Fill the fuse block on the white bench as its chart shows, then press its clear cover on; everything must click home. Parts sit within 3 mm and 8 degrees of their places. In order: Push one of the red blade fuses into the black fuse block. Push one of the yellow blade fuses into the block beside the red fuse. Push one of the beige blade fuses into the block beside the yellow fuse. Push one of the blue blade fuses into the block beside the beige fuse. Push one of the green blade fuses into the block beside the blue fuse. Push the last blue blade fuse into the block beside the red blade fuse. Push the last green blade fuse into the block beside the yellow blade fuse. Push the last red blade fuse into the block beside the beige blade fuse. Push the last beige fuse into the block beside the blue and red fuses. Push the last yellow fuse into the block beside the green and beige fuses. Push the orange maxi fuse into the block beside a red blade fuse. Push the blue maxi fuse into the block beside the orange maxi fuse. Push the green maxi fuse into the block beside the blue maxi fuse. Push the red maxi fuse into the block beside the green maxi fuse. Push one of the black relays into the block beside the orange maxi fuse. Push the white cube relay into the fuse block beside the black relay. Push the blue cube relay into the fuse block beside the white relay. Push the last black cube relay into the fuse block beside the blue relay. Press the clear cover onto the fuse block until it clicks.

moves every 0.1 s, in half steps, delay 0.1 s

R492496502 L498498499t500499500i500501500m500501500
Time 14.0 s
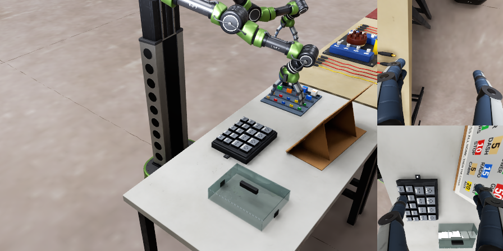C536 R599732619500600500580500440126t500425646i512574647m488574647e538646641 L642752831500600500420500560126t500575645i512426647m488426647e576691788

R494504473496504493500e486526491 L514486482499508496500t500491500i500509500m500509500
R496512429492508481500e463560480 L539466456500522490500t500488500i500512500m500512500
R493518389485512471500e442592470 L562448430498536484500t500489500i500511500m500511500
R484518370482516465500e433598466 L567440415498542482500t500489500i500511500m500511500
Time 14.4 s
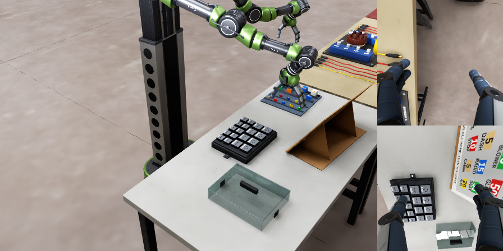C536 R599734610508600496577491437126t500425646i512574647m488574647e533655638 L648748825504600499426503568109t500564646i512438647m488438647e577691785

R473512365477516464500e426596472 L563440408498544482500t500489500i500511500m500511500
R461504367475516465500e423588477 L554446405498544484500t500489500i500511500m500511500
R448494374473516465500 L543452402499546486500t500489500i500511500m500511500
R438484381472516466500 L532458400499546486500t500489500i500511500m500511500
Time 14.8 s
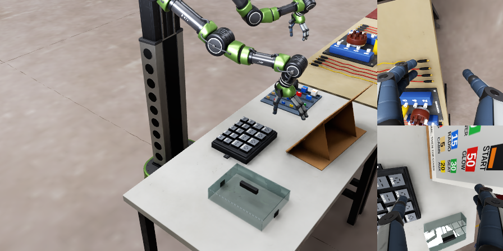C536 R595735586527594481567467433126t500425646i512574647m488574647e519672634 L659738809513599496447510585083t500551646i512451647m488451647e577693778

R423476388470518468500 L517468396499546488500t500489500i500511500m500511500
R412470395470518468500 L504476392500546490500t500489500i500511500m500511500
R403462408469518470500 L489486392499546494500t500489500i500512500m500512500
R395454418469516472500 L477494392499546496500t500489500i500512500m500512500
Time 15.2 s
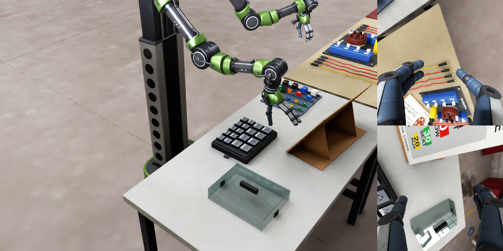C536 R581731567542583462551444435126t500425646i512574647m488574647e503686634 L662734790517598492473513596056t500537646i512464647m488464647e572697770

R390448431467516475500 L462506396500546498500t500492498i500506499m500506499
R387442444468516477500 L448516399500548500500t500496500i500503500m500503500
R383440457468516479500 L433526405501548504500t500493499i500505499m500505499
R382434468469516481500 L420534410503546505500t500487497i500511498m500511498
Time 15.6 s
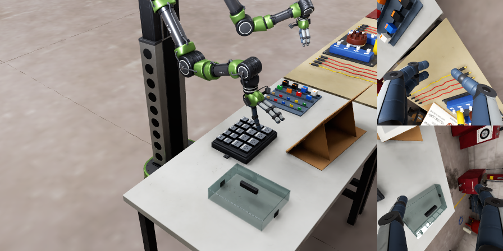C536 R563721556548567444536426443126t500425646i512574647m488574647e488697639 L654736772514598488501512599040t500529645i512471647m488471647e562702764

R380432478469516482500 L407540419504546507500t500497499i500503499m500503499
R380428489470516484500 L399542425504544509500t500505501i500497501m500497501
R381428499470514486500 L393542436503544512500
R382424507470514486500 L387542444503542512500i500497501m500497501
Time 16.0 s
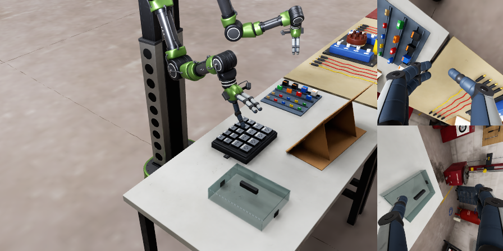C536 R542708553548551429523414454126t500425646i512574647m488574647e476704648 L637743759506599488527510596037t500528645i512473646m488473646e547708762

R385422516471514488500 L381542456505542511500
R388420524471514488500 L378540462505542513500
R391420533471514490500 L402530475505534511500
R394420539471514490500 L442516487
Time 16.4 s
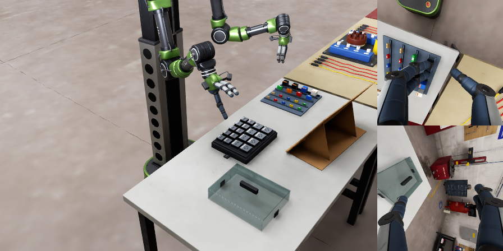C536 R523695556545534418514406469126t500425646i512574647m488574647e466709658 L617750751496599491549510587039t500529645i512472647m488472647e529711764

R397420544473514492500 L477506497500508502500
R403418549473514492500
R424434542478512495500 L500500502
R453460527
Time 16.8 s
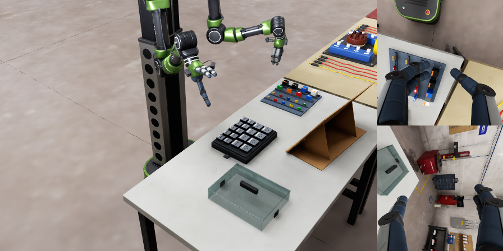C536 R506681563540519410507402482126t500425646i512574647m488574647e460711668 L614751751495599491552510585039t500529645i512472647m488472647e527711764

hold
hold
hold
R500500500
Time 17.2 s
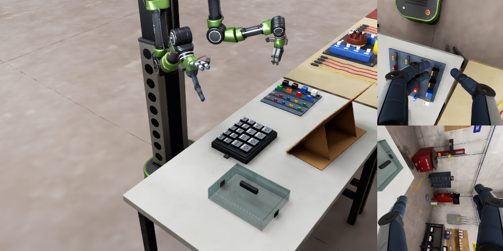C536 R504679564539517409507401484126t500425646i512574647m488574647e459711670 L615751751495599491552510585039t500529645i512472647m488472647e527711764

hold
hold
R497498503 L497498503
R497498503
hold
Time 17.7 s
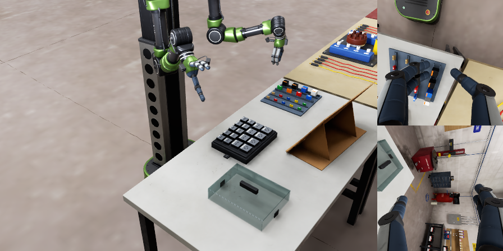C536 R504679564539517409507401484126t500425646i512574647m488574647e459711670 L615751751495599491552510585039t500529645i512472647m488472647e527711764

hold
B501499498
B506492487
B514479470
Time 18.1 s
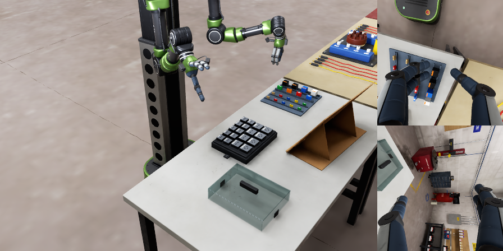C536 R501678564537517409507401485126t500425646i512574647m488574647e458711669 L615751749494599491553511584039t500529645i512472647m488472647e527711762

B522468454
B525464448
B523467453
B516477467
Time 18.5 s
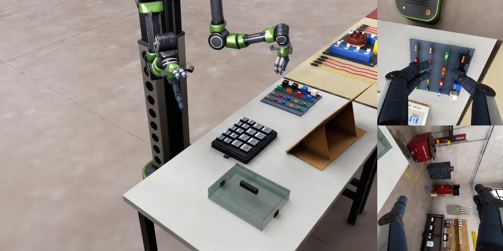C536 R477680542525518405504402483126t500425646i512574647m488574647e448711655 L614751711493600493564510576039t500529645i512472647m488472647e530711738

hold
hold
hold
hold
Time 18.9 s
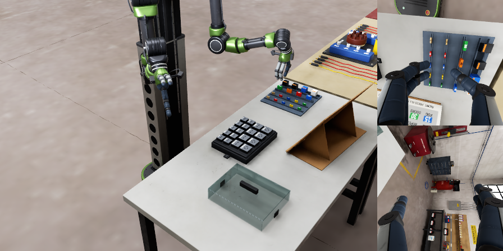C536 R472678543523516404504401484126t500425646i512574647m488574647e446711654 L613751707493599492565511575039t500529645i512472647m488472647e529711734

hold
hold
hold
hold
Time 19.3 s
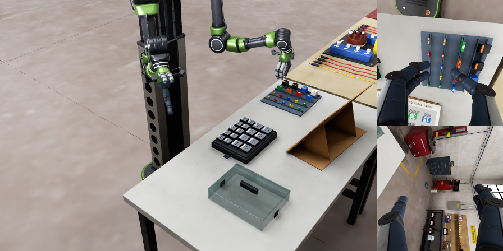C536 R472680540522517404504402483126t500425646i512574647m488574647e446711653 L614751705493599492566510575039t500529645i512472647m488472647e530711734

hold
hold
hold
hold
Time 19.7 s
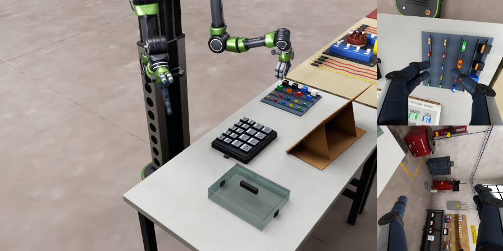C536 R472679542523517404504401484126t500425646i512574647m488574647e446711653 L614751706493599492565511575039t500529645i512472647m488472647e530711734

L501530498
L503562497
L502592500
L500596502
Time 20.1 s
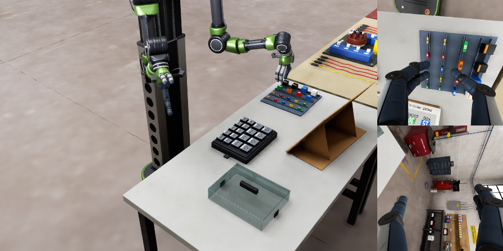C536 R472679541523517404504401483126t500425646i512574647m488574647e446711653 L614759705493599492566510575039t500529645i512472647m488472647e529711734

L499578502
L499552502
L500528500
L500514500
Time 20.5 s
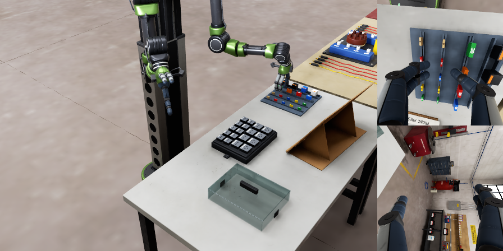C536 R472679541523517404504401483126t500425646i512574647m488574647e446711653 L614771706493599492565511575039t500529645i512472647m488472647e529711734

L498506500
hold
hold
hold
L499518502500498500500t500496500i500504500m500504500
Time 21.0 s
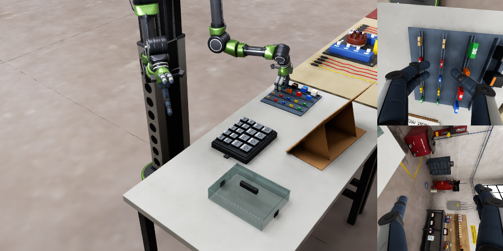C536 R472679541523517404504401483126t500425646i512574647m488574647e446711653 L614771706493599492566510575039t500529645i512472647m488472647e529711734

L499538504500496500500t500488500i500512500m500512500
L499546504t500498500i500502500m500502500
L500540502t500489497i500509498m500509498
L500526502t500495500i500505500m500505500
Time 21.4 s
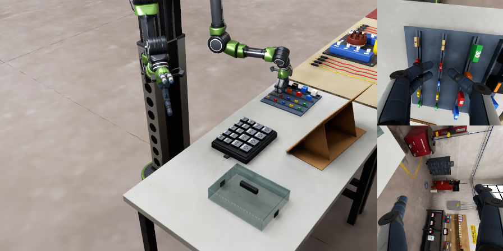C536 R472679541523517404504401483126t500425646i512574647m488574647e446711653 L614777706493599492564510576027t500523645i512479647m488479647e529711734

L499516502t500490497i500508498m500508498
Lt500501502i500501501m500501501
L498502500t500496499i500504499m500504499
Lt500490496i500509497m500509497
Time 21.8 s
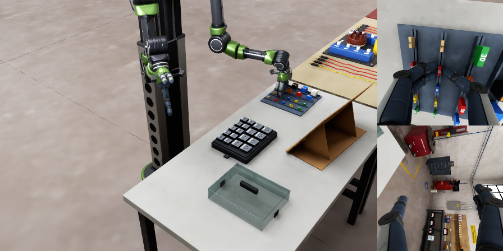C536 R472679541523517404504401483126t500425646i512574647m488574647e446711653 L614780706493599492564510576014t500516644i512485646m488485646e529711734

Lt500501501i500499501m500499501
hold
Lt500508503
Lt500498501i500503500m500503500
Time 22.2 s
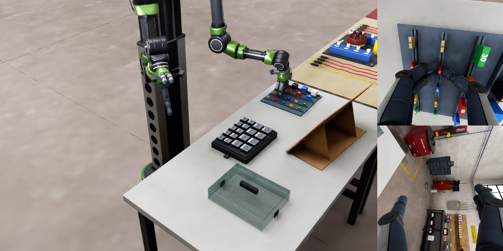C536 R472679541523517404504401483126t500425646i512574647m488574647e446711653 L614780706493599492564510576012t500515645i512485647m488485647e530711734

Li500505500m500505500
Lt500495500i500505500m500505500
Lt500495500i500505500m500505500
Lt500495500i500505500m500505500
